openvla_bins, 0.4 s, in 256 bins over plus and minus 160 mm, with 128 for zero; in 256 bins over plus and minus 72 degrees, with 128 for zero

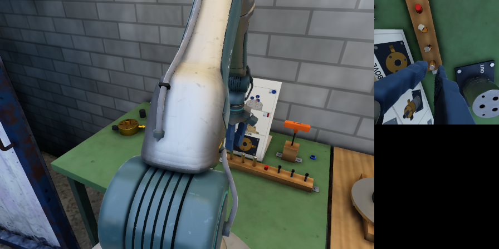R 153 76 864, 2 86 52, -84 29 -45, 20. Base. Camera 601, -2 -85 -52

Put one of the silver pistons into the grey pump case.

130 133 132 128 128 128 57 128 128 128
